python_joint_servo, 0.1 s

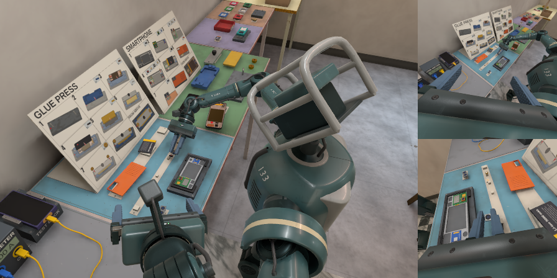R joints 75 65 -95 88 -36 54 -89, 483 -236 62, 10 81 -58, 99 -12 1, 15. L joints 56 96 1 108 -36 86 -25, 293 314 492, 47 -72 -50, -87 -48 -12, 110. Torso joints 487. Base. Camera 138 585 932, 18 -72 -67, -96 -27 4
right.servo_j([1.308, 1.135, -1.651, 1.531, -0.635, 0.947, -1.547])
right.gripper.move(0.015)
left.servo_j([0.986, 1.680, 0.021, 1.881, -0.627, 1.493, -0.431])
left.gripper.move(0.110)
torso.move(0.487)
base.move(0.000, 0.000, 0.000)

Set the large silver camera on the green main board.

right.servo_j([1.313, 1.134, -1.665, 1.684, -0.698, 0.838, -1.441])
right.gripper.move(0.013)
